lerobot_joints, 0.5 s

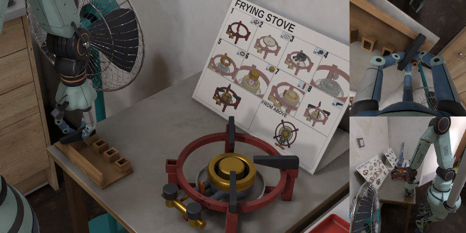R joints -32 15 140 -10 19 -64, 248 170 54, 0 1 -100, -27 96 1, 19, tips 0 -18 147, 17 10 147, -13 8 148. Torso joints 287. Base. Camera 4 -892 909, 34 72 -61, 90 -43 -1
{"j1.pos": -32.3, "j2.pos": 15.0, "j3.pos": 140.1, "j4.pos": -10.5, "j5.pos": 18.9, "j6.pos": -63.5, "grip.pos": 13, "thumb_x.pos": 0.0, "thumb_y.pos": -17.8, "thumb_z.pos": 146.7, "index_x.pos": 17.1, "index_y.pos": 10.2, "index_z.pos": 146.8, "middle_x.pos": -12.6, "middle_y.pos": 8.3, "middle_z.pos": 147.6, "t1.pos": 287.4, "forward.pos": 0.0, "left.pos": 0.0, "turn_left.pos": 0.0}

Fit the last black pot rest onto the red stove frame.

{"j1.pos": -32.3, "j2.pos": 15.0, "j3.pos": 140.2, "j4.pos": -10.5, "j5.pos": 18.8, "j6.pos": -63.6, "grip.pos": 7, "thumb_x.pos": 0.0, "thumb_y.pos": -15.4, "thumb_z.pos": 145.8, "index_x.pos": 14.5, "index_y.pos": 8.7, "index_z.pos": 145.9, "middle_x.pos": -3.6, "middle_y.pos": 1.9, "middle_z.pos": 145.4, "t1.pos": 287.4, "forward.pos": 0.0, "left.pos": 0.0, "turn_left.pos": 0.0}
